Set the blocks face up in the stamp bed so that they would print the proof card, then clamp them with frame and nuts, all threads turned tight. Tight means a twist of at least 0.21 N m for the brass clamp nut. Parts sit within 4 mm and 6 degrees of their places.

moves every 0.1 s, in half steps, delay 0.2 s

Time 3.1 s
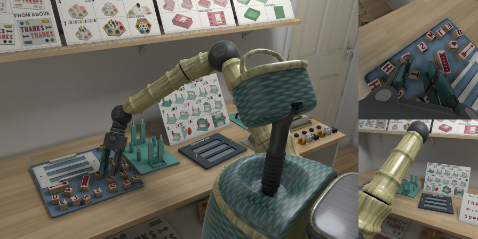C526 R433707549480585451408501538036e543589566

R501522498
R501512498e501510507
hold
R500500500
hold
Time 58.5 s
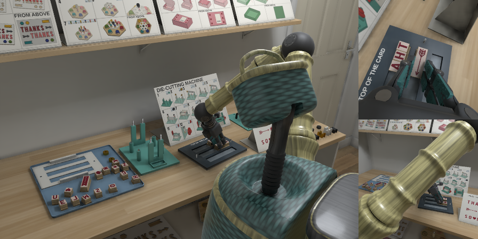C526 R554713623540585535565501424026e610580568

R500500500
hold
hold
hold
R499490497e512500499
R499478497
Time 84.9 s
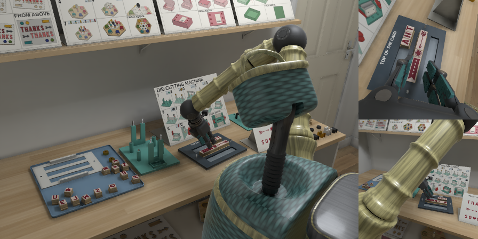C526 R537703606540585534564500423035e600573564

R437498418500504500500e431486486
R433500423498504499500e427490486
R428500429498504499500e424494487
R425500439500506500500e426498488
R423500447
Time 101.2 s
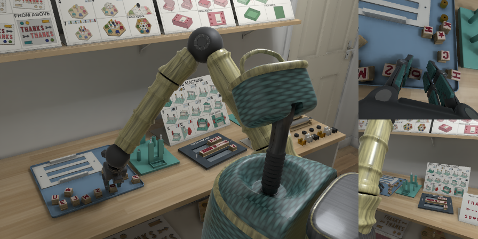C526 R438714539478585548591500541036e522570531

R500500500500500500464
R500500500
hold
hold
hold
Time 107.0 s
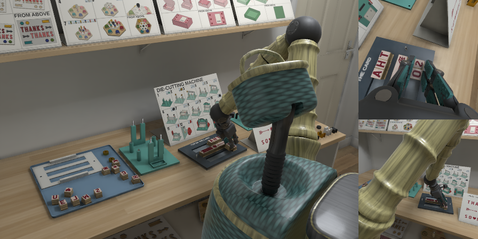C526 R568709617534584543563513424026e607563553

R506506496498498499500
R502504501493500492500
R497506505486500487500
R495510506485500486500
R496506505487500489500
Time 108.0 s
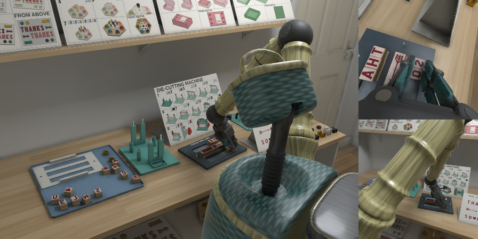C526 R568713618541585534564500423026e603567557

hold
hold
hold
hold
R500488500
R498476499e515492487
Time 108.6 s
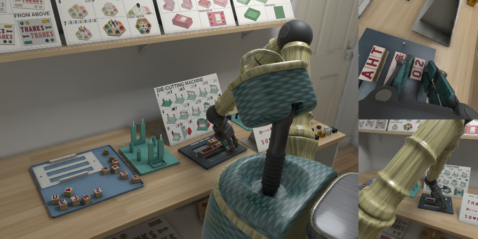C526 R568713618541585534564500423036e603567558

R495458496e519484478
R488448492e516476472
R470458483e495480478
R451476474e472488489
R430490466e451492496
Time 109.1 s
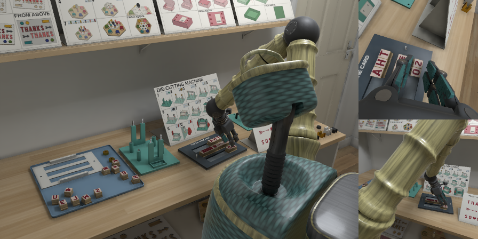C526 R566704617540585534564500423036e606563553

R414498458e436494500
R406500452e428496501
R405500449e426498497
R404500451e427500495
R404500451e427502495
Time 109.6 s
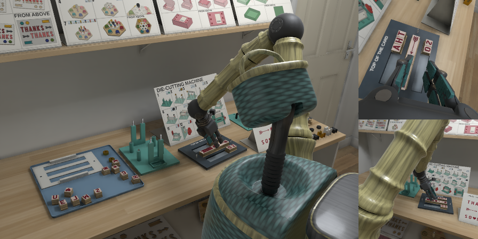C526 R544702606541585534564500423036e592561551

R404500451e426502493
R404500451499504502500e424506492
R404500451500508500500e423508489
R404500451500512500500e421512488
R405500449499514502500e422514487
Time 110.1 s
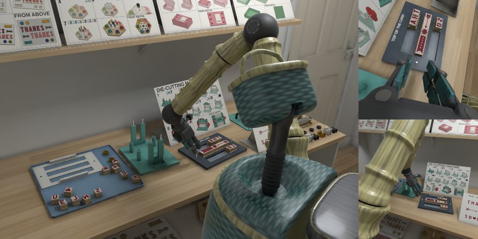C526 R518702593542585533563500422036e570561549

R405500449499516502500e425516486
R405500449499516502500e423518485
R404500451500518500500e424520483
R404498451500518500500e424524483
R405500449500518500500e427526480
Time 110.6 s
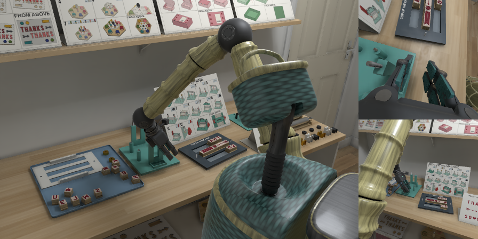C526 R491702579546585527551500414036e548565545

R405500449499518502500e428528478
R404500451499516502500e430530479
R404500451500516500500e431532478
R405500449500518500500e430534475
R406500450502518501500e433536474
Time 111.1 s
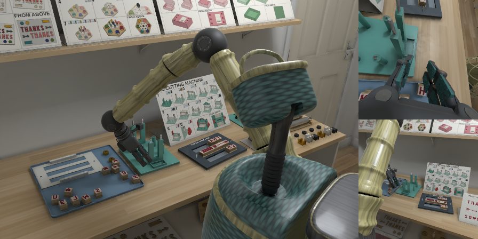C526 R465702565550585519536500407036e527572539

R405500449502516501500
R406502452499516502500
R404500451499516502500
R404500451500518500500
R403502448500518500500e436556471
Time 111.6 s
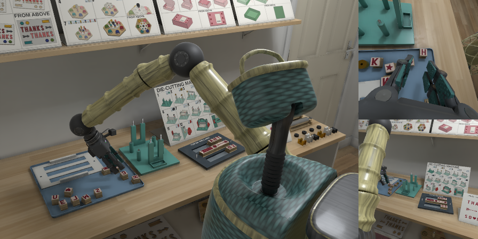C526 R439702551552585511520500402036e508583531

R405502449499516502500e442560474
R406502452501516503500e439564470
R409502454502516501500
R417502455500516500500
R434508466500512500500
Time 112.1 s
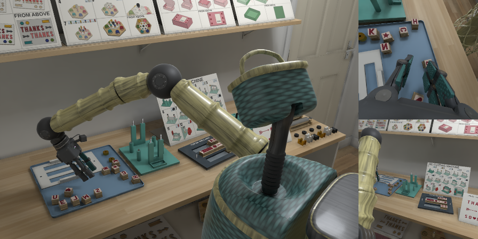C526 R412702537553585502504500400036e490599523

R455512478502508501500
R477514489
R491512496499502502500
R497508501
hold
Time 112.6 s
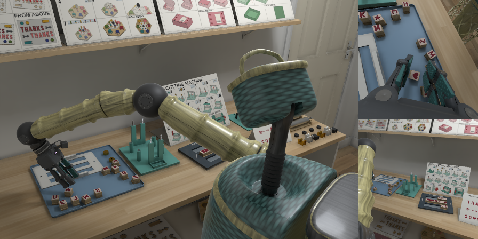C526 R398704529553585498496500400036e480613515

hold
hold
hold
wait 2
R501510498
R499520497
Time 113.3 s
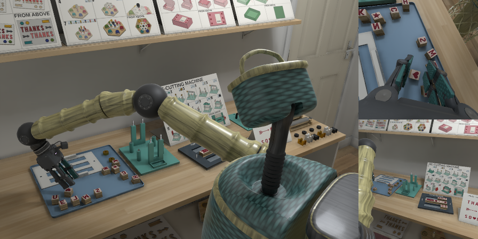C526 R398705530553585498496500400036e479614516

R499528497
R501530498
R501526498
R500518500
hold
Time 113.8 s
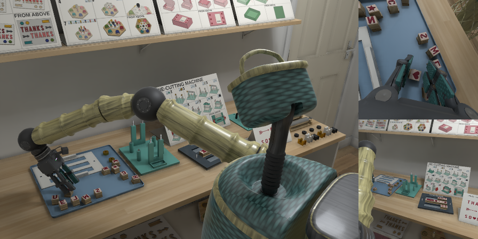C526 R398711529553585498496500400036e478617516

R501504498
R501500498500502500464
R500500500
hold
hold
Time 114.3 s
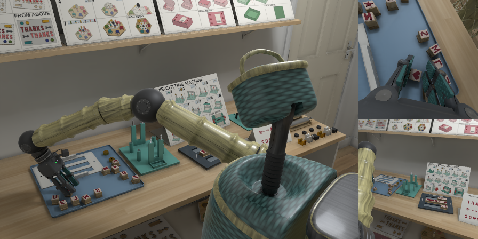C526 R398713529553585497495500400026e478618516

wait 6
R502494501
R502486501
R500470500
R501456498
R504452500
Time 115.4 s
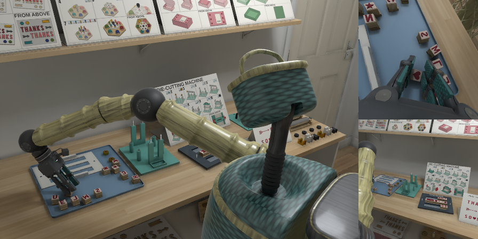C526 R398712529553585497495500400026e478617516

R513456502501504498500
R531470509501512498500e527464522
R554486513500520500500e540452537
R575494519499528502500
R589498523500536500500
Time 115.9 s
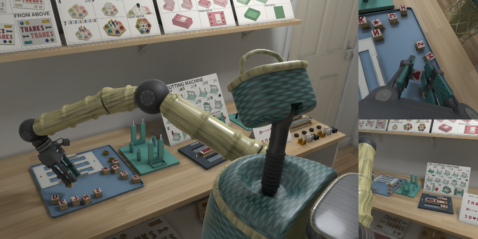C526 R402701530553585496491501400026e482609517

R598498528498540499500
R601498529498540499500
R601498531498540499500
R598498532500538500500
R597498534500538500500e582452547
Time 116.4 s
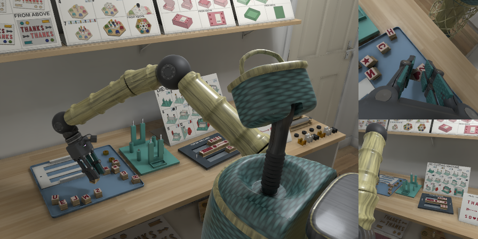C526 R426701537548585479460500409026e500591530

R599498535500540500500e586456548
R598500536498540499500
R597500538499540497500
R594498539501540498500
R593498541500538500500
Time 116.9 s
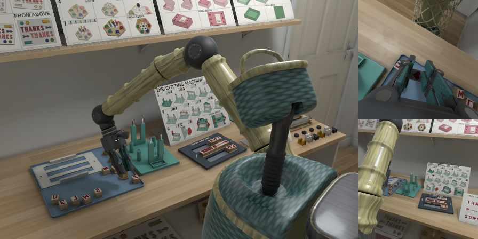C526 R452701546537585462429500429026e523578542

R593498541500538500500
R593500543501538498500
R592498545501538498500
R589498546500538500500e593484523
R590498548500538500500e594486521
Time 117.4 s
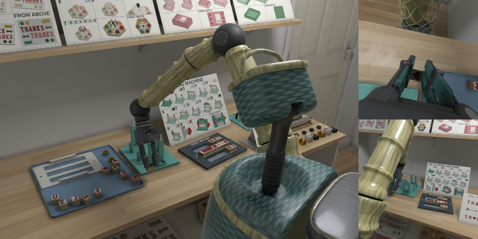C526 R478701557521585451408500461026e547570550

R587500549501538498500e588486516
R587498549501538498500e586488511
R587498549501538498500
R586498553500538500500
R585500555500538500500
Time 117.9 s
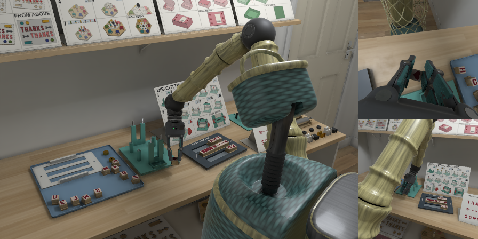C526 R503701570502585447400500497026e572566555

R586500557501538498500
R586500557501540498500
R583498558501538498500
R582498560501538498500e568502497
R583500563501538498500
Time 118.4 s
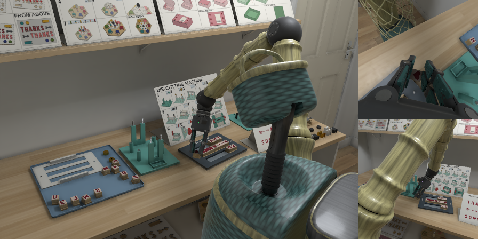C526 R527701586482584450406500534026e594564555

R583500563501538498500
R577500562501536498500
R568502557501534498500
R554506544500528500500e514502498
R540508533500518500500e491498500
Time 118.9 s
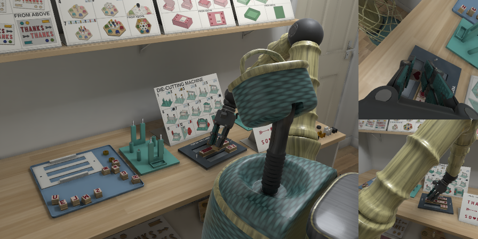C526 R550701603465585459424500565026e611565554

R520510519501510498500e485500504
R507510508e491502505
R502506501
hold
R499500497
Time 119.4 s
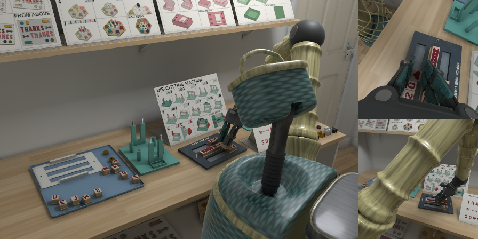C526 R559703611460585465435501576026e612566555

hold
R498500499
hold
hold
hold
hold
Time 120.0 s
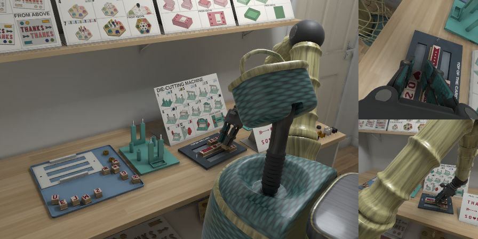C526 R559704611460585465435501576026e612566555

hold
R499498497
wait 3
R499506497506500505500e508500497
R499512497511500510500e515500496
R504518495513500511500e515500496
R504520495514502511500e512500497
R502522496511502510500e508502502
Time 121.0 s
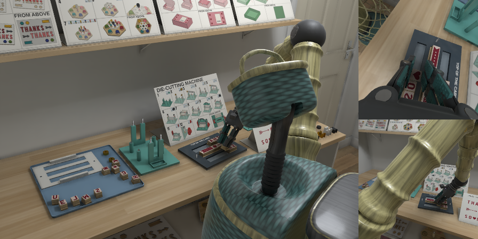C526 R559705611457584468435495576026e613566555

R504518497508500506500e500504504
R506512496e492500503
R506506496499500497500e477496502
R502504501491500491500e437496510
R496508505485500486500
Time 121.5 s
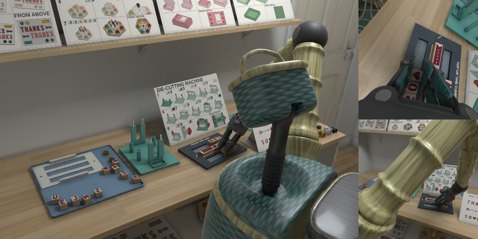C526 R560711610451583476436484575026e614567555

R493510505483500485500
R496506505487500489500
R499502502494500495500
R498500499
hold
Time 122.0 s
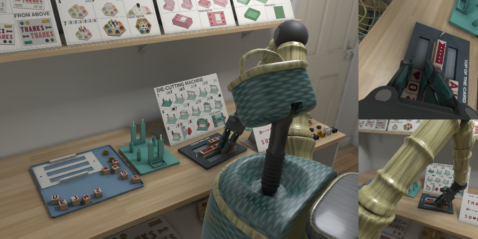C526 R560712611459585466435499576026e598568559

hold
R500500500500500500510
hold
hold
hold
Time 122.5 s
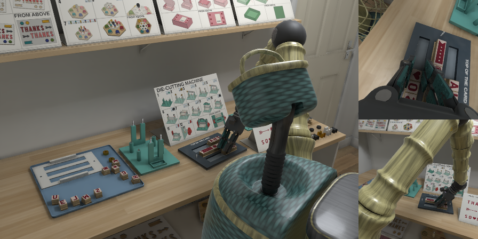C526 R560712611459585466435500576029e597568559

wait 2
R499490497
R499478497
R495458496
R488448492
R471458482
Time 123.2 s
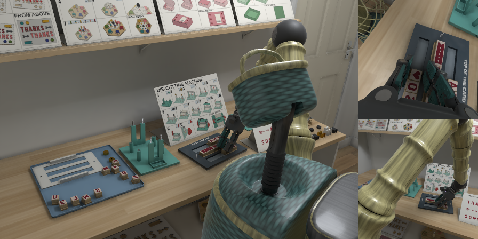C526 R560711611459585466435500576036e597567558

R451478467
R431492455500498500500
R417496446
R411498441500498500500
R407498439500498500500
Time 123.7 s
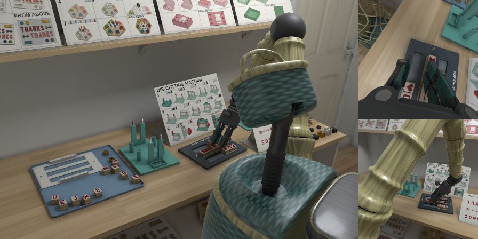C526 R549702605460585466435500576036e592560551

R405498438
R407498439500498500500
R405500438
R405500438499498502500
R405498438499498502500
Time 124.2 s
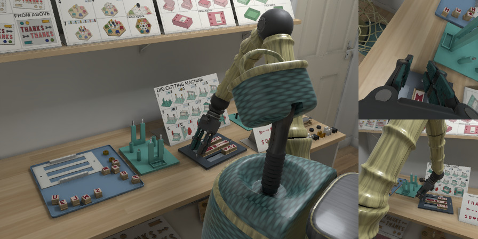C526 R524702588461585465434500575036e579556544

R406498441
R407500439
R405500438499498502500e443500475
R405498440e442500474
R406498441e447502476
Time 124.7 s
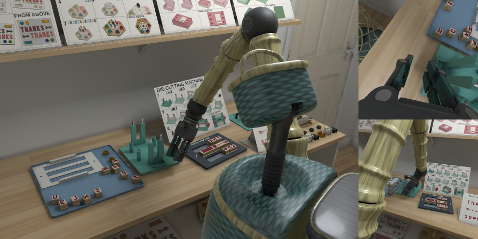C526 R498702572461585464433501574036e565555539

R407498439500498500500e447504476
R406500441e445506476
R405500440501498503500e444506473
R405498440
R405498440
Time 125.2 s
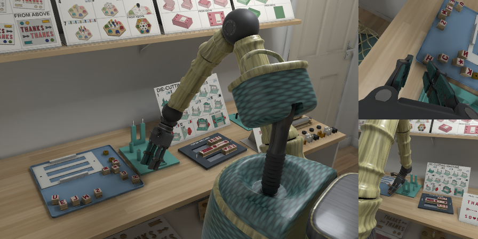C526 R472702555463585463431501573036e548555531

R405498440499498502500
R405500440
R405498440
R406498441
R406498441499498502500
